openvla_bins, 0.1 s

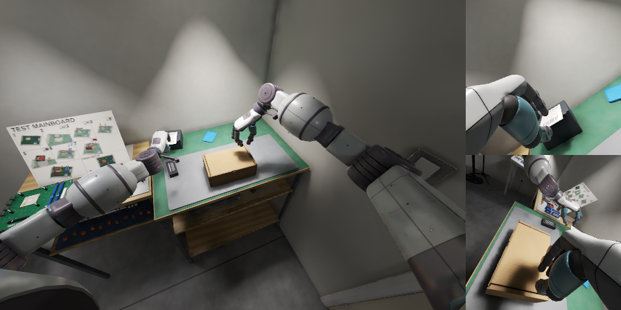R 59 -64 818, 7 70 71, -99 11 -1, 16, tips 21 40 153, 30 76 154, 6 77 155. L -357 -62 896, -12 11 99, 14 98 -10, 23, tips 22 -36 153, 30 -79 155, 6 -79 154. Base. Camera 1552, 0 -71 -70

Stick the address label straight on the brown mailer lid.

128 128 128 128 128 128 35 128 128 128 128 128 128 128 128 128 127 129 133 138 127 130 49 128 128 128 128 128 128 128 128 128 128 128 128
